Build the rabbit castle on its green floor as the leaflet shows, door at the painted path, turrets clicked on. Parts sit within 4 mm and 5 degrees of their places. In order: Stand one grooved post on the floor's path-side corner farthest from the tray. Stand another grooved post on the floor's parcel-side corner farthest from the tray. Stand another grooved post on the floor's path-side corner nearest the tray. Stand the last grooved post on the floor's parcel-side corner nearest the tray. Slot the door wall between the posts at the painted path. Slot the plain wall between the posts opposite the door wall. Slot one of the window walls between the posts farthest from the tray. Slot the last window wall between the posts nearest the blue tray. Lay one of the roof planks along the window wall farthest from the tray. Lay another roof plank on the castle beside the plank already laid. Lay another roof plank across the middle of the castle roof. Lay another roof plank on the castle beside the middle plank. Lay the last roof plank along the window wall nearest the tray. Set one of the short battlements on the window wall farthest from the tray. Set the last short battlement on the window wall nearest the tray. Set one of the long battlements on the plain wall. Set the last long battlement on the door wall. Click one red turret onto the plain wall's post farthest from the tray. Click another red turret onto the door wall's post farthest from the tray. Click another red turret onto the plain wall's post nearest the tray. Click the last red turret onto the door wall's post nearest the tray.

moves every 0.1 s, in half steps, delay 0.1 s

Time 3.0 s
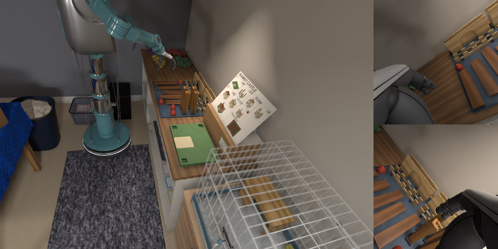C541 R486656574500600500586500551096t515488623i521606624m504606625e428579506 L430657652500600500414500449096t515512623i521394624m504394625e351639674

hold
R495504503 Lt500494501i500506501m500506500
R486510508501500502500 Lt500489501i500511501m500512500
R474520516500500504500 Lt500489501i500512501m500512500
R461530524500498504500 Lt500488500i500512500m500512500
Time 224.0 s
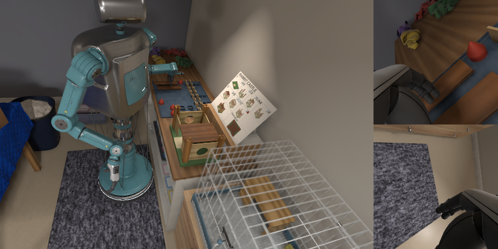C541 R424761410444583504546535418096t515488623i521606624m504606625e377674433 L496726650500600499525499403058t515490625i521416625m504417625e437673592

L502508499
L501518497501500502500
L501530497
L501538497
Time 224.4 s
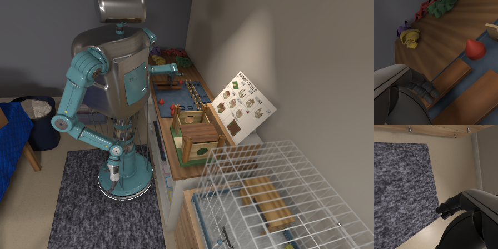C541 R424761410444583504546535418096t515488623i521606624m504606625e377674433 L497729650500600500525500403058t515490625i521416625m504417625e438673591

L500538500
L500534500
L500524500
L500512500
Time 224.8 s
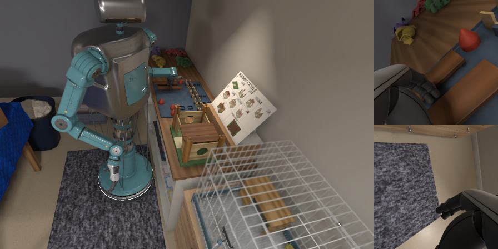C541 R424761410444583504546535418096t515488623i521606624m504606625e377674433 L497737650499600500525500403058t515490625i521416625m504417625e440674590

L500504500
hold
hold
L500500500t501495500i500505500m500506500
Lt501489500i500511500m500511500
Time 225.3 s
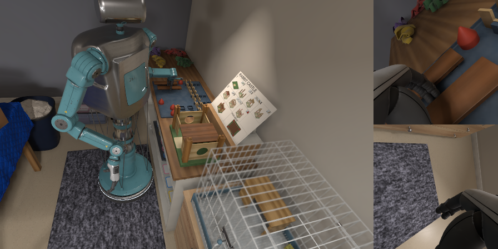C541 R424761410444583504546535418096t515488623i521606624m504606625e377674433 L497738650499600500525500403058t515490625i521416625m504417625e440675590

Lt501496500i500503500m500502500
Lt501486498i500507499m500503499
Lt502473494i499514497m500506497
Lt502466491i499521496m500511497
Li499521496
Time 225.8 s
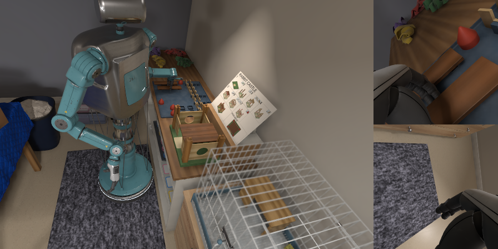C541 R424761410444583504546535418096t515488623i521606624m504606625e377674433 L497738650499600500525500403048t515484624i521421625m504421625e440675589

Lt503466490i500525495m500515497
Lt503466490
hold
Li499524494
L500494500
L500484500
L502468496500502500500t503466490i499522495m500513497
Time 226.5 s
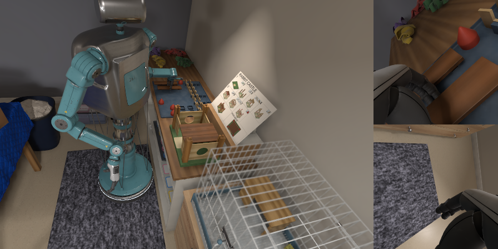C541 R424761410444583504546535418096t515488623i521606624m504606625e377674433 L497737650500600500525500403046t515484625i521423625m504422625e440675590

L508452490500506500500
L520442478502516499500t502467491i500521495e482492509
L534442460503526501500e480490510
L547448443503538501500
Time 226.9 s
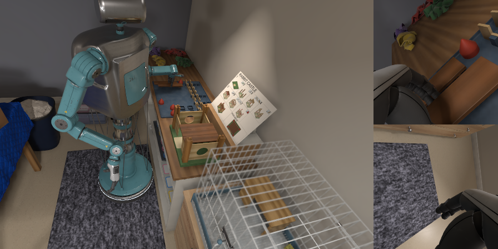C541 R424761410444583504546535418096t515488623i521606624m504606625e377674433 L499728647500600501519501402046t515484625i520422625m504422625e437674590

L558456431503548501500t502468491m501512497
L563462423503552501500
L564462421502554499500
L562462417503554498500i499520496e500492519
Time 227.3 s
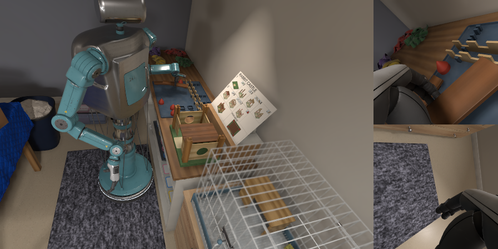C541 R424761410444583504546535418096t515488623i521606624m504606625e377673433 L511718633500600504486504401046t515484625i521423625m504422625e435672592

L559464417503554498500e505490523
L557464418502554499500e510490524
L555464417501554497500e516490526
L552464416501554497500e519490526
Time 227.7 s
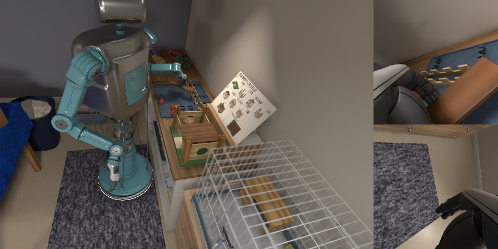C541 R424761410444583504546535418096t515488623i521606624m504606625e377673433 L523710615503600506448507415046t515484625i521423625m505422625e436670596

L549464416502554496500e524488527
L546464415502554496500
L541464414501554497500
L535464412500554496500
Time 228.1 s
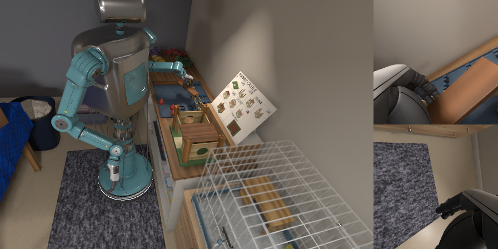C541 R424761410444583504546535418096t515488623i521606624m504606625e377673433 L534702597507600506419509442046t515484625i521423625m505422625e441668602

L533464412500554496500
L530464411500554496500
L527462410500554496500
L522464409498554497500
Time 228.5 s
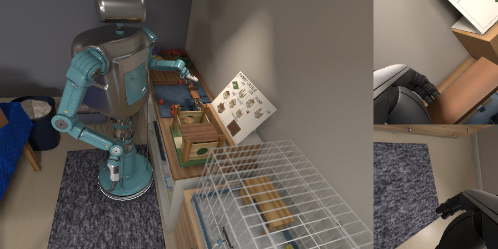C541 R424761410444583504546535418096t515488623i521606624m504606625e377673433 L541694577512599503403512479046t515484625i521423625m505422625e450666607

L518464407498554497500e561478523
L515464406498554497500e566476520
L511464407498554497500
L508462406498554497500
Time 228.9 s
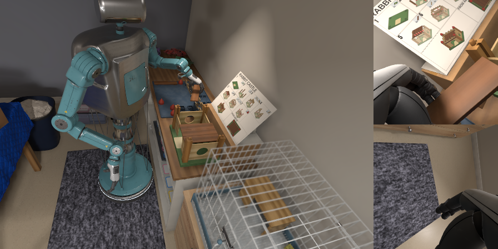C541 R424761410444583504546535418096t515488623i521606624m504606625e377673433 L545687557514599498403515519046t515484625i521423625m505422625e463661611

L504462404498554497500
L501462403495552496500
L501462403493552497500
L498462402494554499500
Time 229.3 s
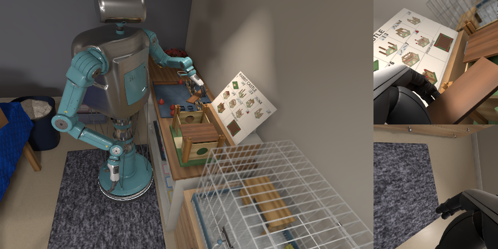C541 R424761410444583504546535418096t515488623i521606624m504606625e377673433 L546679536515599491419517556046t515484625i521423625m505422625e478658610

L496462402496554498500
L495474404496550498500
L494492410494546499500
L494524422494542499500
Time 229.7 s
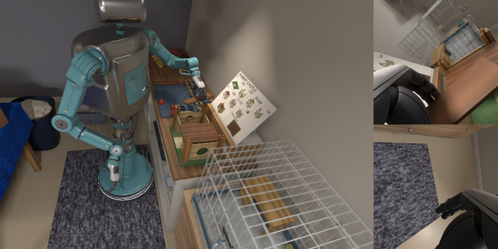C541 R424761410444583504546535418096t515488623i521606624m504606625e377673433 L544672515511598484446520582046t515484625i521423625m505422625e494656601

L496558437496534500500
L497582453497524499500e493532462
L497590464497518499500e483532468
L497580476497512499500
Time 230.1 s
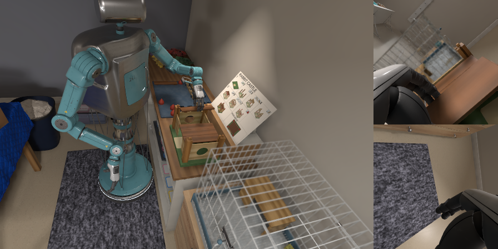C541 R424761410444583504546535418096t515488623i521606624m504606625e377674433 L543683501507598479469522593046t515484625i521423625m505422625e497660592

L499558484499508498500
L499534491
L500512496500502500500
hold
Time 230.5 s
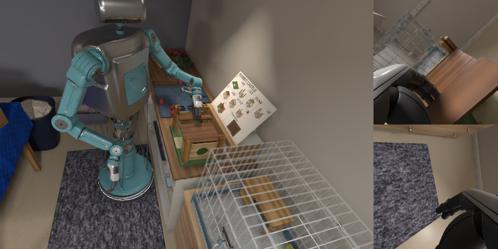C541 R424761410444583504546535418096t515488623i521606624m504606625e377673433 L543696497506597478476523594046t515484625i521423625m505422625e495664588

Lt504468492
hold
L500502500497498499500
L499506498496498498500
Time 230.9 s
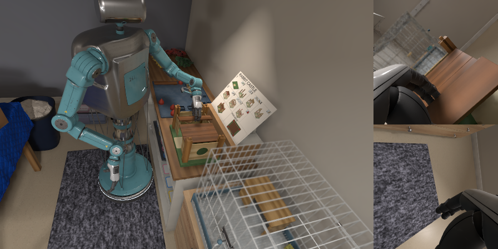C541 R424761410444583504546535418096t515488623i521606624m504606625e377673433 L543696497505597478476523594046t516484625i521423625m505422625e495664588

L499508498496500498500
L501510497
L499512498
L500512500
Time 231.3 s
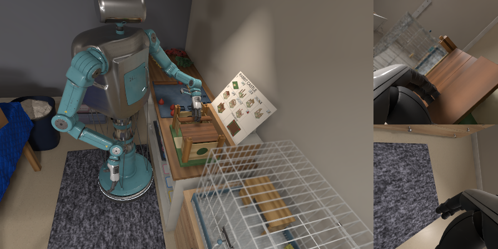C541 R424761410444583504546535418096t515488623i521606624m504606625e377673433 L543698496507597476476525594046t516484625i521423625m505422625e494665588

L500510500
L500504500t502468491
hold
hold
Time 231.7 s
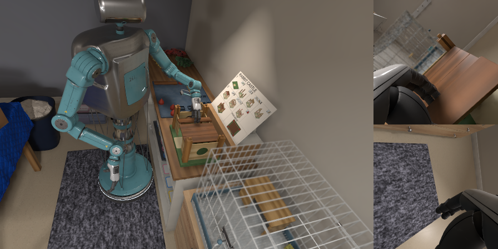C541 R424761410444583504546535418096t515488623i521606624m504606625e377673433 L543700496507597476476525594046t516484625i521422625m505422625e493665588

Lt501480496i500513498m500507498
Lt500497500i500502500m500501500
Lt500501500i500499500m500499500
Lt500501500i500498500m500498500
Lt500501500i500498500m500498500
Lt500502500i500498500m500497500
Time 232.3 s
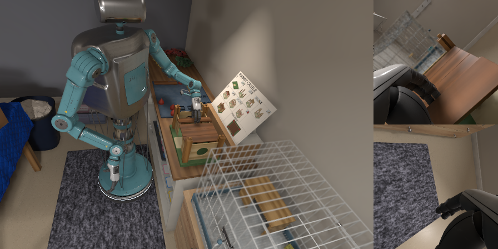C541 R424761410444583504546535418096t515488623i521606624m504606625e377673433 L543700496507597476476525594051t516486625i521420626m504420626e493665588

Lt500505500i500496500m500496500
Lt500503500i500498500m500498500
Lt500501500
Lm500501500
hold
L501500497t499499500
L501500494
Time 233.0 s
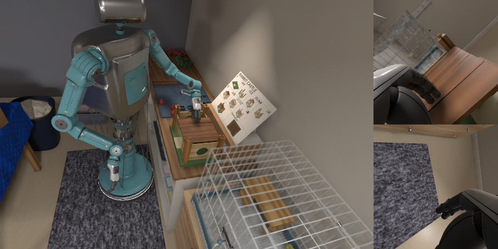C541 R424761410444583504546535418096t515488623i521606624m504606625e377673433 L543700496507597476476525594057t516489625i521418626m504418626e493665588

L502500492
hold
L501500497
hold
